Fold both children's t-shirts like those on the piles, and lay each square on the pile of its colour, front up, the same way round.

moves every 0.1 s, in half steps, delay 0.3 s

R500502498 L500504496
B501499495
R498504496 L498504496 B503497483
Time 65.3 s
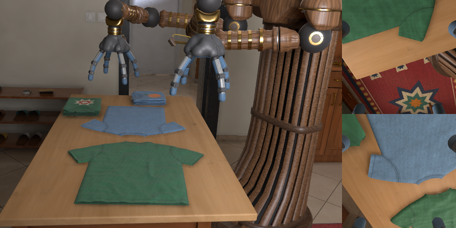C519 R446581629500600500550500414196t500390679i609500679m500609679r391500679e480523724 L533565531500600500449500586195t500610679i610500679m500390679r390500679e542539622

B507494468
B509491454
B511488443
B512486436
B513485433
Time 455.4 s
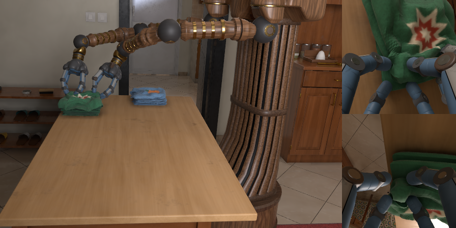C519 R380621691490587452581479445043t500469679i531500679m500531679r469500679e467546790 L415621695458578453447437443042t500531679i531500679m500469679r469500679e509532646

hold
R500500502512502503500 L506500505510498499500
R499500508522502504500 L509500509522498498500
R499498510524500504500 L511498509524498496500
R497498512522500504500e495478484 L511500513523498494500
R497500514520502504500e495484484 L513502517521498494500
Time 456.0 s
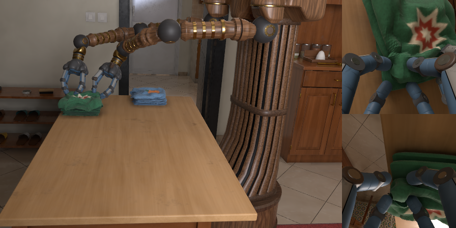C519 R380621691489589455581481444043t500469679i531500679m500531679r469500679e466545789 L415621696459579455447439441042t500531679i531500679m500469679r469500679e509533645

R494500518518502504500m499499500 L513502517520498496500
R496502518518500504500 L512500521518498496500
R494500520516500503500 L512500523517498493500
R494500522514502503500m500499500 L512500523515498491500
R494500524514502503500 L514502525515498491500e491514553
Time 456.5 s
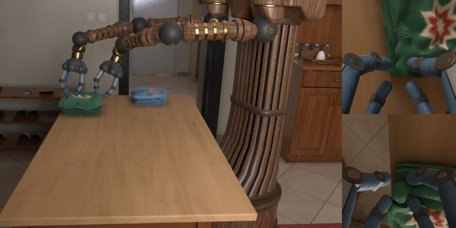C519 R378621696486595473580495441043t500469679i531500679m500531679r469500679e464537783 L418621701463589472446455429042t500531679i531500679m500469679r469500679e511534637

R494500522512500503500 L514502525513498493500e491512555
R494498518510500503500 L514498519511500493500e491508551
R497496514508500503500 L513496515509500493500e491508553
R497490510506500503500 L509488511507500495500
R497482508506500503500 L511482509507500495500
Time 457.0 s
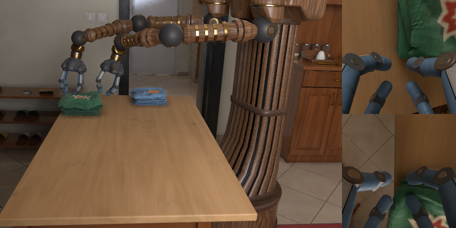C519 R375622703483597485580505440042t500469679i531500679m499531679r469500679e464534780 L421622709470594484445469422042t500531679i531500679m500469679r469500679e511536636

R497474508 L511476509505500494500
R497466506504500500500 L511468507505500494500
R497460506504500502500e499488506 L509462507505498494500e491498551
R498456502e501482508 L510458503e489486553
R500456502e501492510 L508458503500500496500e489476559
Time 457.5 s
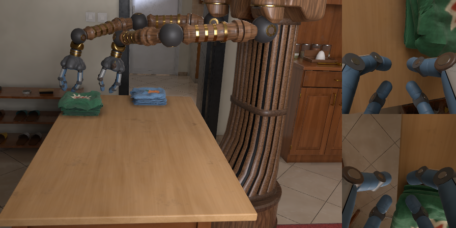C519 R373618706481598491580510441042t500469679i531500679m499530679r469500679e464531780 L424618713476597490443478421042t500531679i531500679m500469679r469500679e511535636

R502472500 L504472500e489490561
Le491504555
hold
L502500498
hold
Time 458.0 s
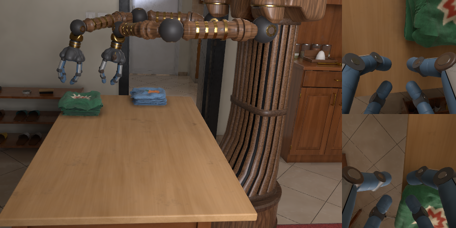C519 R372608708480598492580512441042t500469679i531500679m499530679r469500679e464524780 L425607714480598492443482420042t500531679i531500679m500469679r469500679e511531636

R504498498
L504502498
L504502500
hold
hold
